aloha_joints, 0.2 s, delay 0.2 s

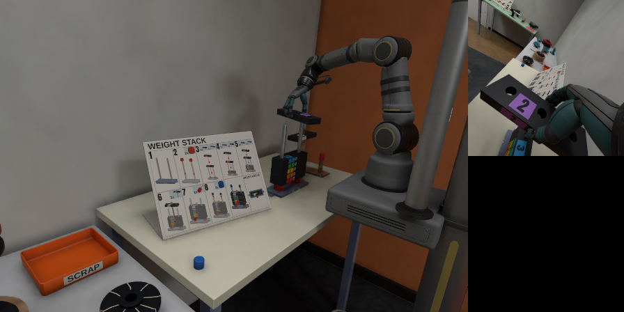R joints 19 7 3 98 37 83 -90, 414 9 333, -17 6 -98, 35 94 -1, 48, tips 15 9 105, 18 68 105, 3 70 105. Torso joints 589. Base. Camera -185 1040 515, 63 -72 -30, -74 -67 5
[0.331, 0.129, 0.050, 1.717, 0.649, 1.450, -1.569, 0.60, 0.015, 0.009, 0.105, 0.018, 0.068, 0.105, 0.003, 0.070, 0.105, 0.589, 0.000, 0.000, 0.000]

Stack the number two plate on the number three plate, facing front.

[0.353, 0.044, 0.011, 1.808, 0.689, 1.287, -1.357, 0.42, 0.017, 0.048, 0.093, 0.017, 0.041, 0.098, 0.003, 0.053, 0.100, 0.590, 0.000, 0.000, 0.000]
